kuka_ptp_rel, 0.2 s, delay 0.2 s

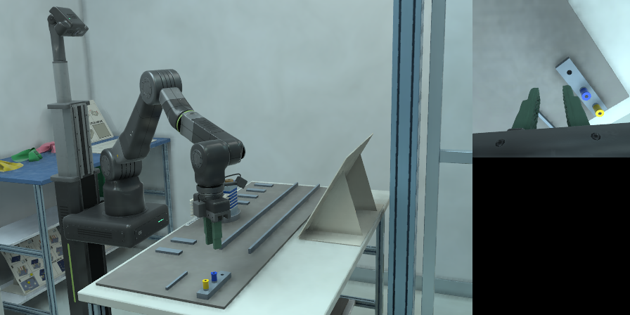R joints 28 56 51 0 73 96, 610 -368 102, 0 1 -100, 83 -56 -1, 29. Torso joints 468. Base. Camera 1189 -1470 585, -41 89 -21, 91 41 -4

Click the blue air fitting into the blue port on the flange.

PTP_REL {A1 1.05, A2 3.20, A3 -5.88, A4 0.00, A5 2.67, A6 -1.04}
